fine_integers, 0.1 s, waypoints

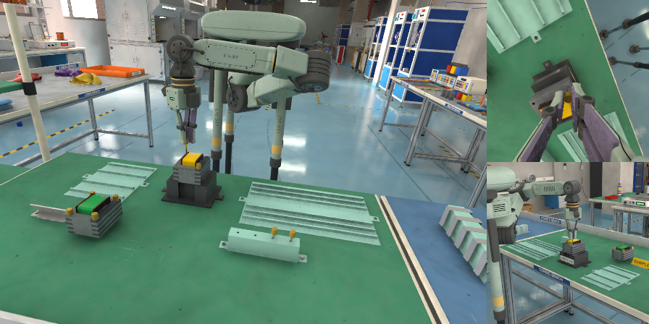R 561 -113 166, 0 2 -100, -89 46 1, 10. Base. Camera 1325 186 466, -90 -14 -42, -18 98 6
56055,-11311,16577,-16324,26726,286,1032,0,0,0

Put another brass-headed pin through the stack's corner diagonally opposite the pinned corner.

56058,-11315,16261,-16342,26824,32,730,-62,-8,-2
